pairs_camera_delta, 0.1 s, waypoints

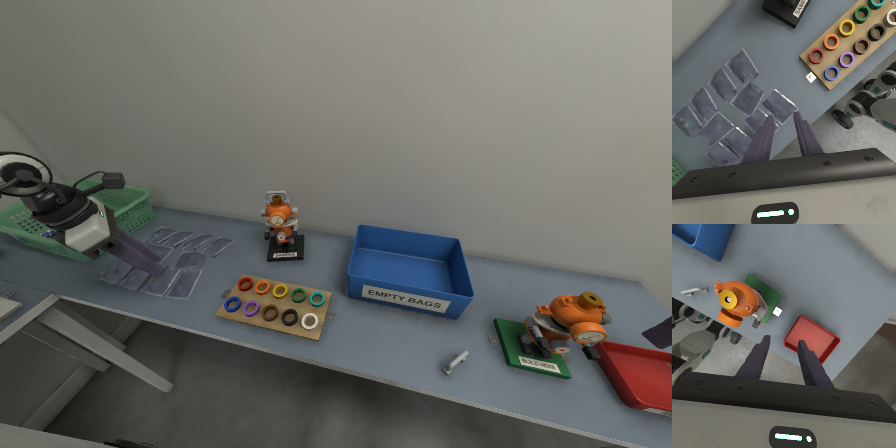R 519 168 343, 0 76 64, 98 -11 14, 51. L -417 93 514, 19 64 75, 68 46 -57, 36. Base. Head 13 40. Camera 527, 0 -77 -64

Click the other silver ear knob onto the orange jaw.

R: position x=-1 y=+0 z=+1 | L: position x=-91 y=-4 z=+26 rotation rx=+0.5 ry=-2.8 rz=-1.8 | head pan=+0.3 tilt=+0.0
